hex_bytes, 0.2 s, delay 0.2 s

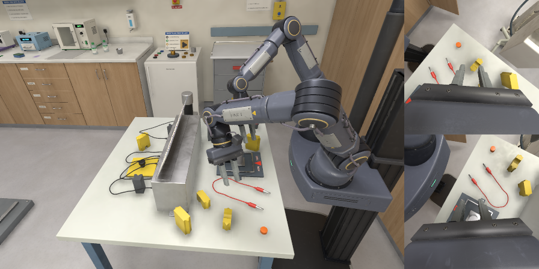R 172 563 779, 21 88 -42, -89 -1 -46, 31. L 76 570 558, 21 88 -42, -89 -1 -45, 31. Base. Camera 1574, -2 57 82, 100 4 0

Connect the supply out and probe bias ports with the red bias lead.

8628B28978C57E865DB897F383B84E8C780F68BB78800800800
